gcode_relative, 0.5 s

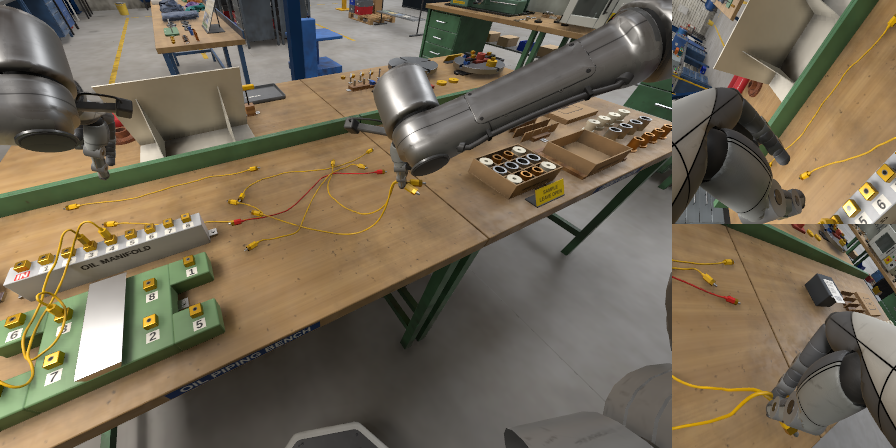R 583 -232 186, -5 -10 -99, 83 -56 1, 0, tips 17 41 135, 18 57 136, 7 47 75, -11 44 67. L 625 354 253, -6 30 -95, -98 -18 1, 16, tips 15 -28 134, 16 -73 135, 7 -47 80, -11 -43 71. Base. Head -9 46. Camera 135 -12 538, 69 -11 -72, -15 -99 0

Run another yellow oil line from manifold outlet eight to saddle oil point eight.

T1 G91 G1 X-20.1 Y-32.5 Z-96.9 A-2.6 B2.0 C-2.9 S0.0
T1 M100 (middle) 0.0 0.0 -1.5
T2 G91 G1 X0.2 Y-0.4 Z0.0 A0.0 B0.0 C0.0 S15.7
